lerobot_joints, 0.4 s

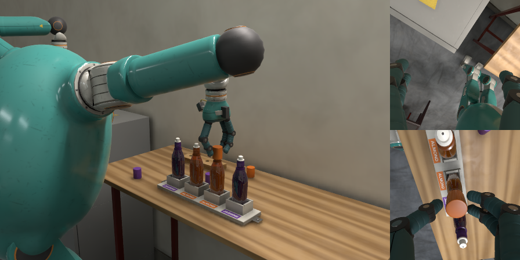R joints 105 103 -83 136 98 -77 62, 354 -314 175, 4 -1 -100, 99 -10 4, 34, tips 0 -26 145, 12 25 146, -12 25 147. L joints 95 137 -61 131 -59 91 -39, 258 429 296, -1 0 -100, 49 -87 0, 126, tips 0 75 145, 12 -74 147, -12 -74 147. Torso joints 425. Base. Camera -402 -961 501, 69 67 -26, 70 -72 0
{"right_j1.pos": 104.6, "right_j2.pos": 103.2, "right_j3.pos": -83.3, "right_j4.pos": 136.5, "right_j5.pos": 97.7, "right_j6.pos": -77.1, "right_j7.pos": 62.0, "right_grip.pos": 27, "right_thumb_x.pos": 0.0, "right_thumb_y.pos": -26.2, "right_thumb_z.pos": 145.4, "right_index_x.pos": 11.5, "right_index_y.pos": 24.9, "right_index_z.pos": 146.3, "right_middle_x.pos": -11.5, "right_middle_y.pos": 25.0, "right_middle_z.pos": 146.8, "left_j1.pos": 94.9, "left_j2.pos": 136.7, "left_j3.pos": -61.0, "left_j4.pos": 131.3, "left_j5.pos": -58.8, "left_j6.pos": 91.3, "left_j7.pos": -38.7, "left_grip.pos": 100, "left_thumb_x.pos": 0.0, "left_thumb_y.pos": 75.1, "left_thumb_z.pos": 145.4, "left_index_x.pos": 11.5, "left_index_y.pos": -74.0, "left_index_z.pos": 146.6, "left_middle_x.pos": -11.5, "left_middle_y.pos": -74.0, "left_middle_z.pos": 146.6, "t1.pos": 425.2, "forward.pos": 0.0, "left.pos": 0.0, "turn_left.pos": 0.0}

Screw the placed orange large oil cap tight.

{"right_j1.pos": 101.4, "right_j2.pos": 104.3, "right_j3.pos": -80.5, "right_j4.pos": 135.4, "right_j5.pos": 99.3, "right_j6.pos": -75.9, "right_j7.pos": 6.0, "right_grip.pos": 27, "right_thumb_x.pos": 0.0, "right_thumb_y.pos": -26.3, "right_thumb_z.pos": 145.3, "right_index_x.pos": 11.5, "right_index_y.pos": 25.0, "right_index_z.pos": 146.2, "right_middle_x.pos": -11.5, "right_middle_y.pos": 24.7, "right_middle_z.pos": 146.8, "left_j1.pos": 94.8, "left_j2.pos": 136.6, "left_j3.pos": -61.1, "left_j4.pos": 131.3, "left_j5.pos": -58.8, "left_j6.pos": 91.3, "left_j7.pos": -38.7, "left_grip.pos": 100, "left_thumb_x.pos": 0.0, "left_thumb_y.pos": 75.1, "left_thumb_z.pos": 145.4, "left_index_x.pos": 11.5, "left_index_y.pos": -74.0, "left_index_z.pos": 146.6, "left_middle_x.pos": -11.5, "left_middle_y.pos": -74.0, "left_middle_z.pos": 146.6, "t1.pos": 425.3, "forward.pos": -0.1, "left.pos": -0.1, "turn_left.pos": 0.0}
